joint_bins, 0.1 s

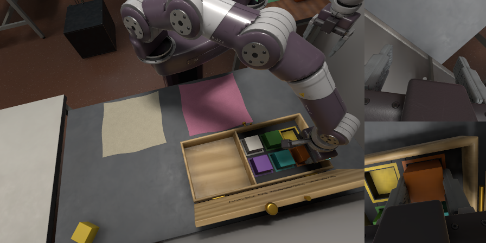R joints -24 70 14 49 12 40 -54, 557 70 840, 5 17 -98, 94 -34 -1, 50. L joints 29 9 32 120 0 20 -109, 304 326 977, 0 0 -100, -99 -16 0, 94. Torso joints 765. Base. Camera 530 -333 1475, -44 17 -88, 53 84 -10

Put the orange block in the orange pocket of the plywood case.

128 129 128 128 128 128 128 109 128 128 128 128 128 128 128 255 128 128 128 128
